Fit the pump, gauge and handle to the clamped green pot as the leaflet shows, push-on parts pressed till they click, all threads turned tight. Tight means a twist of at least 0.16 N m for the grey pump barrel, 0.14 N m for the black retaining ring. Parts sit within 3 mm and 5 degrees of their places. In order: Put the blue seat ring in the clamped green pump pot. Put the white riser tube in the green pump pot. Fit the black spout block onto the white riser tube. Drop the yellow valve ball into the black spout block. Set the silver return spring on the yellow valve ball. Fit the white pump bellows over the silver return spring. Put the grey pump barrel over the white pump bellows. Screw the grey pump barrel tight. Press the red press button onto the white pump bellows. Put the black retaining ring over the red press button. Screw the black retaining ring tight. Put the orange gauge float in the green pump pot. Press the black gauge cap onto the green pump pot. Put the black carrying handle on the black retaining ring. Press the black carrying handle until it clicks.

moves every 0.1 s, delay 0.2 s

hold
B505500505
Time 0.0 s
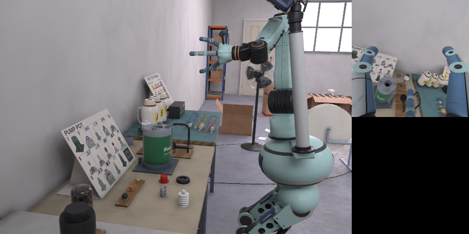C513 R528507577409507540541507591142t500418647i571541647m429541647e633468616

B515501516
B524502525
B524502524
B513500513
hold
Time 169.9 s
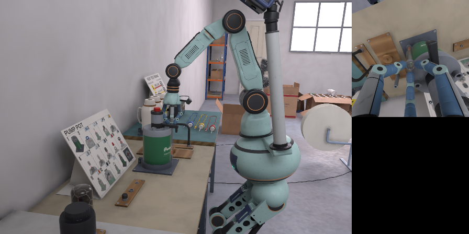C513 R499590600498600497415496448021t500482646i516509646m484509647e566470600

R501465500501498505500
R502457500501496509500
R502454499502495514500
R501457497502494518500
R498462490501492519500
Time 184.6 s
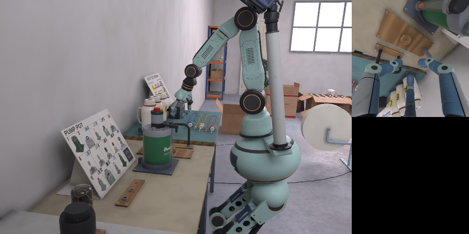C513 R507588636472595515408469523039t500473646i524514646m476514646e579467600

R505508535489521487500
R505509533490520487500
R505512531491520489500
R504516524494516493500
R502518514498508497500
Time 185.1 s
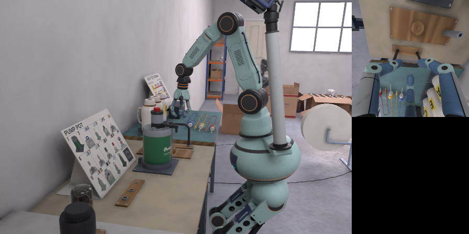C513 R511593655497600501421497562039t500473646i524514646m476514646e563472612

R501515505
R500507501
hold
hold
hold
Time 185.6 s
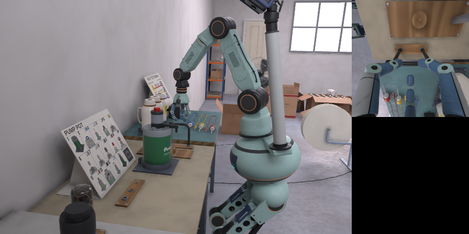C513 R512599658500600500426500567039t500473646i524514646m476514646e558475617

hold
R498506500
R497512500500499500500
R498514500
R499514500
R500512500
R500510500
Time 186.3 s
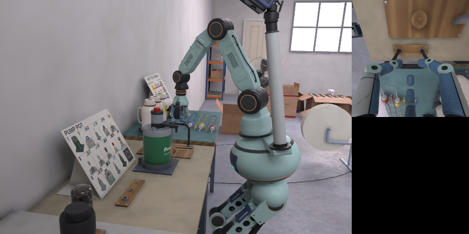C513 R511604658500600500425500566039t500473646i524514646m476514646e555478619

R500505500
hold
hold
Rt500505500i496498500m503498500
hold
Rt500505500m503498500
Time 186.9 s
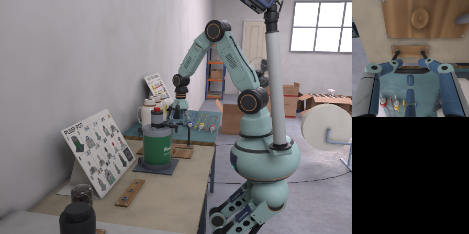C513 R511607658500600500425500566039t500473646i524514646m476514646e553479620

Rt500505500i496498500m503498500
Rt500504500i496498500m503498500
Rt500505500i496498500m503498500
Rt500505500i496498500m503498500
Rt500505500i496498500m503498500
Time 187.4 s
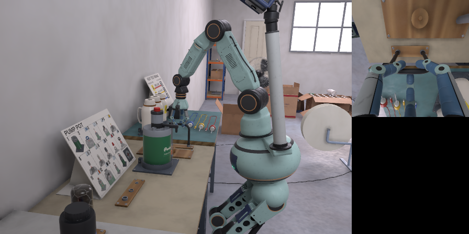C513 R511607658500600500425500566025t500481646i518510646m481511646e553479620

Rt500505500i496498500m504498500
Rt500499500i496497500m500501500
Rt500499500i496497500
Ri496497500
Ri495497500
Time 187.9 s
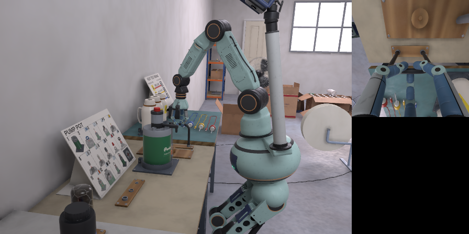C513 R511607658500600500425500566017t500485647i513507647m483510647e553479620

Ri495498500
Ri494497499
Rt500501499i497499498m501499499
Rt500506497i492496495m507496497
Rt500510496i488494492m513493494
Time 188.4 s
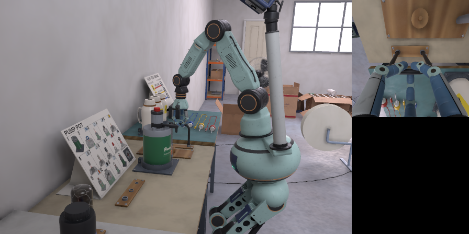C513 R511607658500600500425500566015t500485647i508504647m481511647e553479620

Rt500511495i485493490m516492492
Rt500508496
Rm515492492
hold
Ri486495492
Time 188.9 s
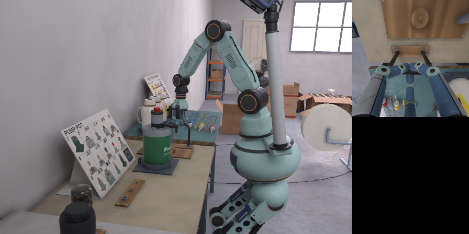C513 R511607658500600500425500566007t500490644i506501645m483509646e553479620

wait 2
R500490500
R500478499
R498466494500496500500
R496458487500491499500
R493455479500486499500
